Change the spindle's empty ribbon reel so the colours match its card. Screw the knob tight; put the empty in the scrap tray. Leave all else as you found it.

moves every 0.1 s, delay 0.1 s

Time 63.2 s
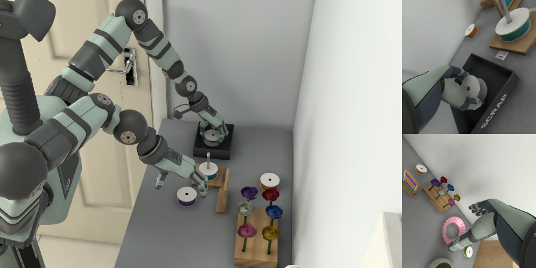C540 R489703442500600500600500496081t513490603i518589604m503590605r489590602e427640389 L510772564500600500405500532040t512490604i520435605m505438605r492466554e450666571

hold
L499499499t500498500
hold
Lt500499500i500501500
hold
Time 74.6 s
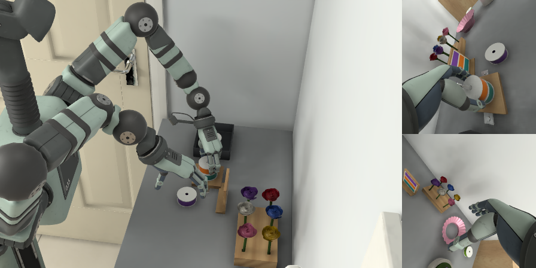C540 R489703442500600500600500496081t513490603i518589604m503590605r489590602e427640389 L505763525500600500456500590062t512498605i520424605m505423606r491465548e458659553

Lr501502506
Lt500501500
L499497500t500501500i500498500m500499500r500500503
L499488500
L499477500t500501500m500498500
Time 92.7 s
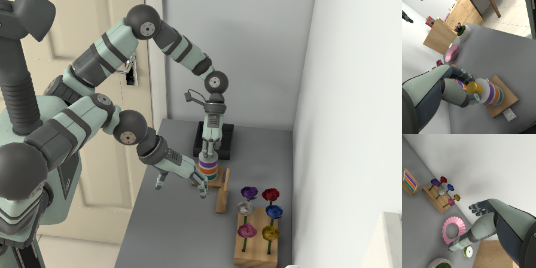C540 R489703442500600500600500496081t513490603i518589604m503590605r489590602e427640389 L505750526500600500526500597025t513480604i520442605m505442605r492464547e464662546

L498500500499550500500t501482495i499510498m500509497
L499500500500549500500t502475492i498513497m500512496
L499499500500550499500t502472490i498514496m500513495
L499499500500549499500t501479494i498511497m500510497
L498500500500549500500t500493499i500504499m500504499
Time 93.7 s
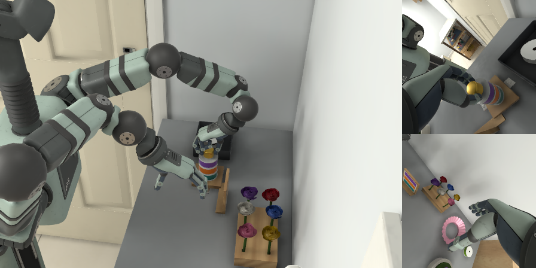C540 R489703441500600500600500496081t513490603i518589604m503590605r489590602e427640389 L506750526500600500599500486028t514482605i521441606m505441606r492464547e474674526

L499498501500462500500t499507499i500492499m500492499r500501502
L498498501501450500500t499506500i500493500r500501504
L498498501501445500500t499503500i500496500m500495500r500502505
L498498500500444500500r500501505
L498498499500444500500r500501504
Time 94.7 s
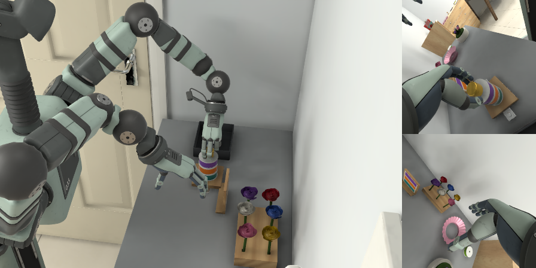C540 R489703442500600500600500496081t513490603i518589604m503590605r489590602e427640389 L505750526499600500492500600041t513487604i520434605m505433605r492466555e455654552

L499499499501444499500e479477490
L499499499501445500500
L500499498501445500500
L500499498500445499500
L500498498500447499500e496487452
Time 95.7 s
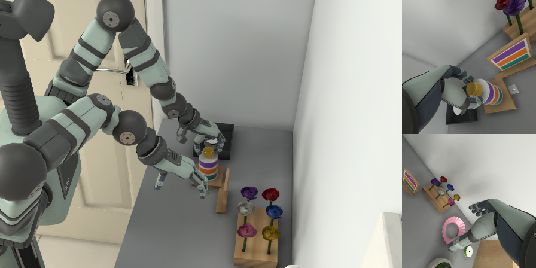C540 R489703442500600500600500496081t513490603i518589604m503590605r489590602e427640389 L505750525499600500406499465041t513487604i520434605m505433605r492466555e447642525

L500499500500443500500
L500500501500443500500
L500500502500444500500
L499501503500443500500
L498500503501443500500
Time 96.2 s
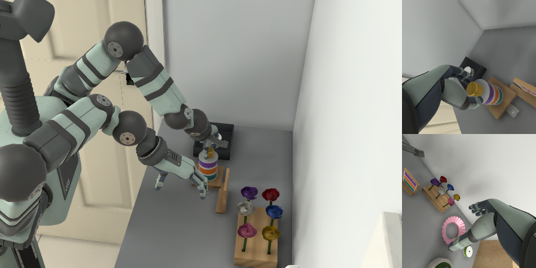C540 R489703441500600500600500496081t513490603i518589604m503590605r489590602e427640389 L506749525500600500479500402041t513487604i520434605m505433605r492466555e455650507

L498500502500444500500
L498500501500444500500
L497500502500444500500
L497501502500444500500
L498500502500445500500i500501500
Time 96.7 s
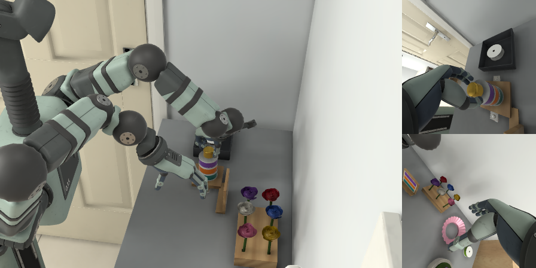C540 R489703441500600500600500496081t513490603i518589604m503590605r489590602e427640389 L506749526500600500578500438041t513487604i520434605m505433605r492466555e470668509

L498500501500451500500t500496500i500504500m500504500
L498500500499459500500t500495500i500505500m500507500e510511524
L497500500499470500500m500505500
L497499501500480500500t500496500i500505500m500505500e503502519
L498499500500489500500t500497500i500504500m500505500
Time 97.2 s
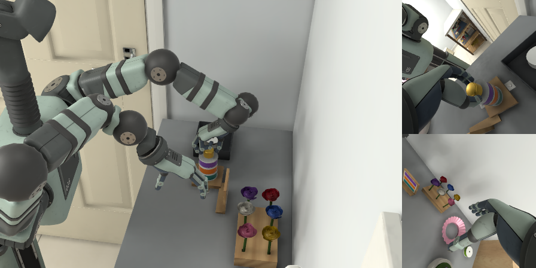C540 R489703442500600500600500496081t513490603i518589604m503590605r489590602e427640389 L506750526500600500600500507031t513483604i520439605m505439605r492466555e474674521

Li500504500
Lt500499500i499500500m500501500
Lt501482496i499507498m500508497r500500499
L498500500500501500500t503468488i498515495m499516493r500500497
L498500500500517500500t505461481i498519493m499520490
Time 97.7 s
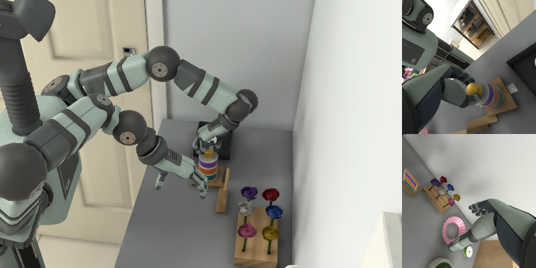C540 R489703442500600500600500496081t513490603i518589604m503590605r489590602e427640389 L506750526500600500599500513024t513480604i520444605m505441605r492466554e474674522

L498500499500539500500t504463482i498517494m499519491
L498499498500552500500i497517494m500520491r500500498
L498499498500557500500t502466485i497516495m501519493r500500498
L498499498500558500500t499472489i498513496m501515495r500500498
L498499498500558500500t497478492i499510497m501511496r500500498e475473477
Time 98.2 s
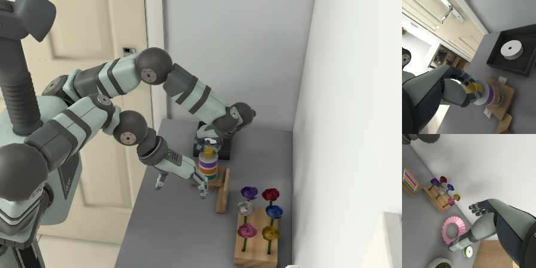C540 R489703442500600500600500496081t513490603i518589604m503590605r489590602e427640389 L506750526500600500576500435022t516479604i520444605m505442605r492466551e467665507

L498499498500559500500t495484495i499507498m500509497r500500498
L497499498499558500500t495489497i499504499m500506498r500499498e476473494
L497499498500558501500t494493498i499503499m500505498r500499498e480475509
L497499498500558501500t494495499i499502500m500504499
L496498498500558500500m500505499r500499499e481477517
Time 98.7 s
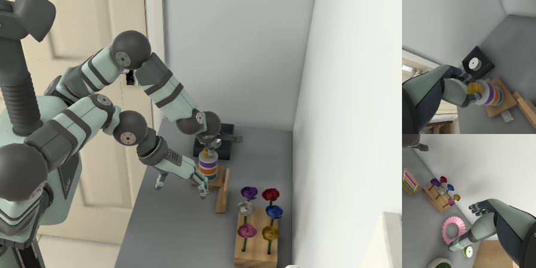C540 R489703442500600500600500496081t513490603i518589604m503590605r489590602e427640389 L506750525500600500494500400025t515480604i521443605m505441605r492465548e457653505

L496498499500559500500t496488497i499506499m500508497r500499500
L496499500500559500500t498480494i498511497m500513495
L497499500500558500500t500480494
L497499500500555500500t500481494
L497499501500551500500t501482495r500500499
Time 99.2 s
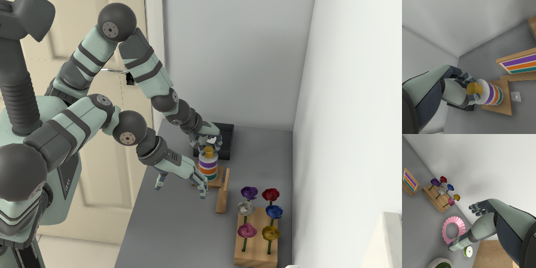C540 R489703442500600500600500496081t513490603i518589604m503590605r489590602e427640389 L506750525499600500408499462024t511479604i520443605m506441606r492464548e448642524

L497499502500548500500t501483495
L497499502500547500500i498510497
L497499502500548500500t501485496m499512496
L498500502499551500500i498509497m499511496r500499500
L498500502499555500500t501486496
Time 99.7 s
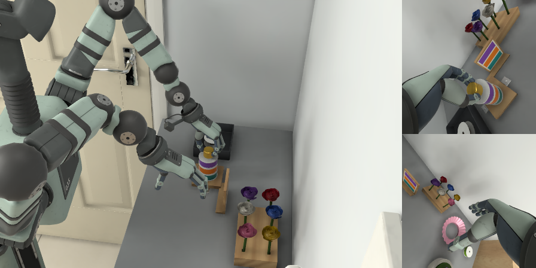C540 R489703442500600500600500496081t513490603i518589604m503590605r489590602e427640389 L505750525499600500407499537024t512479604i520443605m505441606r492464547e444645550

L498500502500558500500t501485496
L499500502500558500500t501482495i499510498m500512496
L499500501499557500500t502480494i499512497m500513495
L500499501499558500500t502479493m500514495
L500500501500558499500t501480494m500513495
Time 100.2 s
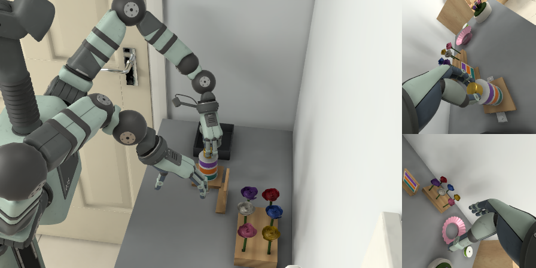C540 R489703442500600500600500496081t513490603i518589604m503590605r489590602e427640389 L505749526500600500492500600024t512479604i521443605m505441605r492463547e453657558

L500500501500558499500t501481494i498510497m500512495
L500499500500557500500t501483495m500511496
L500500500500557500500t501485496i498509498m500510497
L500500500500557500500t500486496i498508498
L499500500500556500500t500489497i499506498m500508497
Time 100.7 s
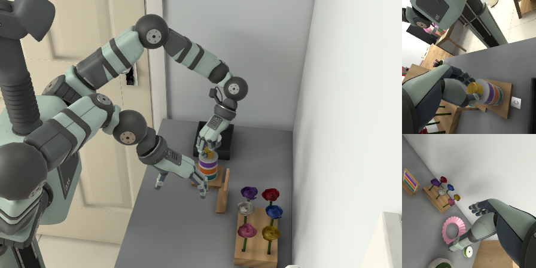C540 R489703442500600500600500496081t513490603i518589604m503590605r489590602e427640389 L505749526500600500581500558024t513479604i520443605m505441606r492463547e468666543

L499500499500557500500t500496499i500503499m500503499
L499500499500555500500t500499500i501500500m500500499
L499500499500539500500t500501500i500499500m500499500
L499500499500518500500i500499500m500499500
L499500500499496500500i499499500m500499500
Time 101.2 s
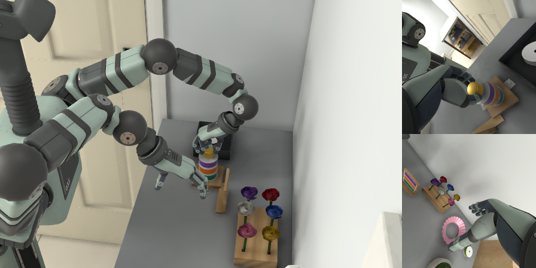C540 R489703441500600500600500496081t513490603i518589604m503590605r489590602e427640389 L506749526500600501599500487028t513482604i521441605m505440605r492463547e472669524

L498500501499480500500t499502500i500498500m500497500
L498500502500463500500t499506500i499493500m500494500r500501502
L498500501501451500500t500508500i499493500r500501504
L498499500501445500500t500505500r500501504
L498499500500444500500t500502500i500498500r500501505
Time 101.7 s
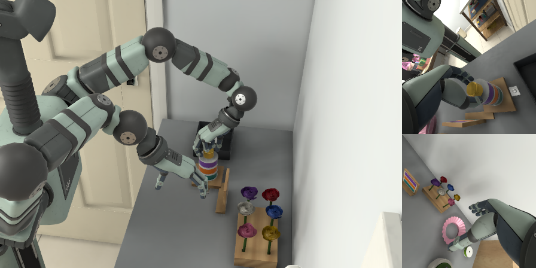C540 R489703442500600500600500496081t513490603i518589604m503590605r489590602e427640389 L505750526500600501587500550041t512488604i520434605m505434605r492464550e469667541

L498499500500445500500t500499500m501499500r500501504e477486540
L498499500500445500500r500501504
L499498499500445500500
L499499499501444500500
L499499499501444499500
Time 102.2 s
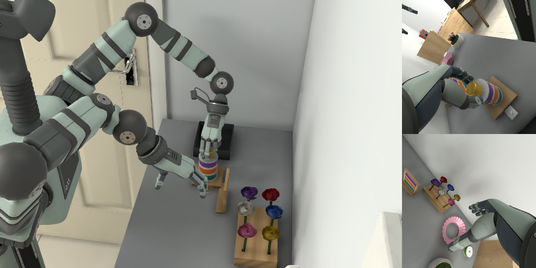C540 R489703442500600500600500496081t513490603i518589604m503590605r489590602e427640389 L505750526499600500504500600041t512487604i520434605m506434605r492466555e455658558

L498499499501445499500
L499499498500445499500
L499499499500445499500
L500499499500444499500
L500498498500444499500
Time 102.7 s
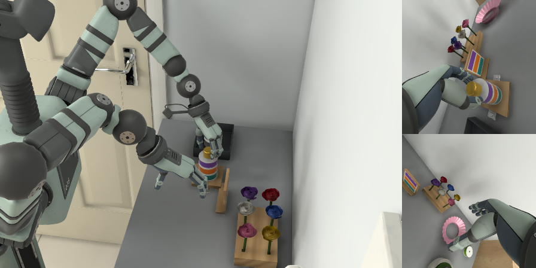C540 R489703442500600500600500496081t513490603i518589604m503590605r489590602e427640389 L505750525500600500424500566041t512487604i520434605m506434605r492466555e444651560

L500498498500447499500e505485465
L501498498500451499500e510491464
L501498498500453500500
L500499499500453500500
L500499499500450500500
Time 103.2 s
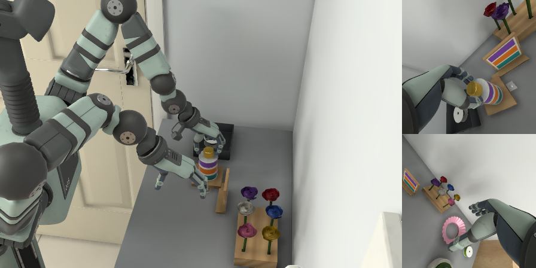C540 R489703442500600500600500496081t513490603i518589604m503590605r489590602e427640389 L505750525499600500402499481041t512487604i520434605m506434605r492466555e447644542

L500499499500447499500
L500499500500444499500
L500500500500443499500
L500500501500443500500
L500500502500443500500
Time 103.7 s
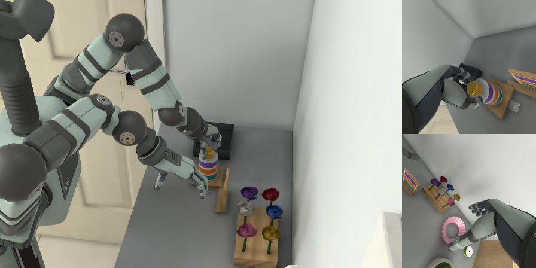C540 R489703441500600500600500496081t513490603i518589604m503590605r489590602e427640389 L506750525500600500468500405041t512487604i520434605m506434605r492466555e456650511

L499500502500443500500
L498501501500444500500
L498500501500443500500
L498500501500444500500
L498500502500444500500
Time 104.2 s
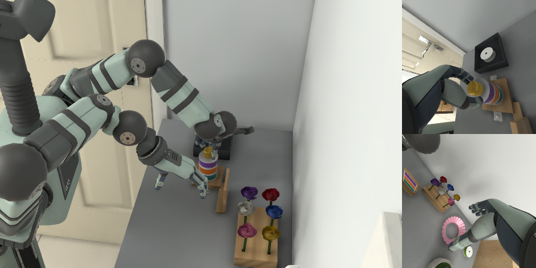C540 R489703441500600500600500496081t513490603i518589604m503590605r489590602e427640389 L506750525500600500556500417041t512487604i520434605m506434605r492466555e465661508

L498501501500444500500e518531505
L499500501500447500500t500498500i500503500m500503500
L499499501499455500500t500495500i500505500m500505500e510513520
L498499501499464500500i500505500m500506500
L497499500500475500500t500496500i500505500m500506500e503500523
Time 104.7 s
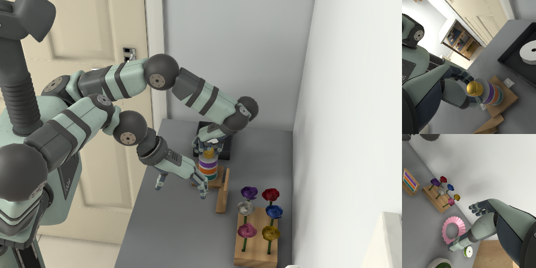C540 R489703441500600500600500496081t513490603i518589604m503590605r489590602e427640389 L506750525500600500600500494035t513485604i520437605m506437605r492466555e474674513

L497500500500485500500t500496500i500505500m500506500
L498499500500493500500t500496500i500505500m500504500
L499500500500498500500t500499500i500502500m500502499
Lt502482496i499508498m499509497r500500499
Lt504468488i498515495m499516493r500500497
